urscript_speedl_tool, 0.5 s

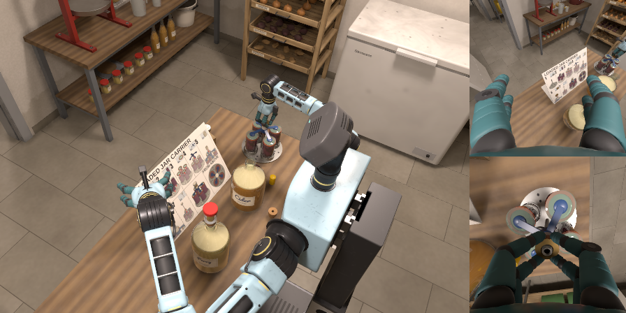R 189 1261 1292, 1 100 0, 66 0 75, 6, tips 20 -11 128, 19 11 129, -19 10 128, -19 -12 129. L -212 892 648, -27 57 77, 94 0 33, 112, tips 19 66 131, 19 -66 131, -19 -66 131, -19 66 131. Base. Camera 2198, 3 76 65, 100 -4 0

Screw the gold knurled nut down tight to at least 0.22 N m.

speedl(in_tool([0.000, 0.000, 0.000, 0.00, 0.01, 0.19]), a=5) # right
rq_move(255) # right
set_thumb([0.000, 0.000, 0.000]) # right
set_index([0.000, 0.000, 0.000]) # right
set_middle([0.000, 0.000, 0.000]) # right
set_ring([0.000, 0.000, 0.000]) # right
speedl(in_tool([0.000, 0.000, 0.000, 0.00, 0.00, 0.00]), a=5) # left
rq_move(0) # left
set_thumb([0.000, 0.000, 0.000]) # left
set_index([0.000, 0.000, 0.000]) # left
set_middle([0.000, 0.000, 0.000]) # left
set_ring([0.000, 0.000, 0.000]) # left
set_base([0.000, 0.000, 0.000])
